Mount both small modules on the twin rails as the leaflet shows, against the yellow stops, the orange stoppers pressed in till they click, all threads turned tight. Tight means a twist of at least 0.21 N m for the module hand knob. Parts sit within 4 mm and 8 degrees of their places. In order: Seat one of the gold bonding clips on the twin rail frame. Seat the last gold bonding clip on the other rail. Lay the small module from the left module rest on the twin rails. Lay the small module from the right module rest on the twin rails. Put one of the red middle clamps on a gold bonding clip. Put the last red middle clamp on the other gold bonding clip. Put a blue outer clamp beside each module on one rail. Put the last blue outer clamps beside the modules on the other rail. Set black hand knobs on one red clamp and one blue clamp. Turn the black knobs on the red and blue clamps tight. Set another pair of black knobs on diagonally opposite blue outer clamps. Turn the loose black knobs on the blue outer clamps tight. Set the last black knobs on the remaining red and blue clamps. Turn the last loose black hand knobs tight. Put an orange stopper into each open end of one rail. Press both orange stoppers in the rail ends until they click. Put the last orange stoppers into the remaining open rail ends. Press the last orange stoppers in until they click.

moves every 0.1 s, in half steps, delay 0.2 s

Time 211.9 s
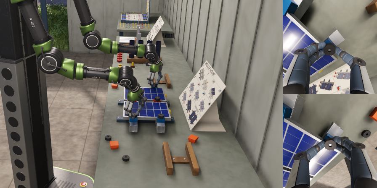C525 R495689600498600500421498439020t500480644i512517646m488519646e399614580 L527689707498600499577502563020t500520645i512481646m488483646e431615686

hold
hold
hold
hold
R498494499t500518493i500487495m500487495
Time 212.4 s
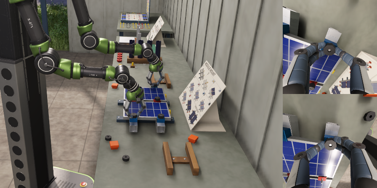C525 R495689600499600500405499469020t500481644i512517646m488519646e395615581 L527689707500600500594500533020t500519645i512481646m488483646e426616687

Rt500515495i500490497m500489497
R498492499
R498490499m500489496 L497492501500500500500
Ri500489496 L497490501
hold
Rt500517493i500486495m500486495
Rt500519492i500485494m500484494
Rt500521491i500483493m500482493
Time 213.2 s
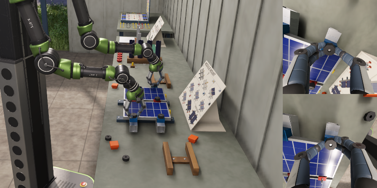C525 R496689600499600500405500469021t500481645i512518646m488520647e395616581 L527689707499600500594501533020t500519645i512481647m488483646e426616687

R496498500 L496496500
hold
Rt500520491
L496496500500500500500
hold
R498498499 L497498498
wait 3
R497494501500498500500t500513495i500489496m500488496 L497494501500498500500t500485495i500512496m500511496
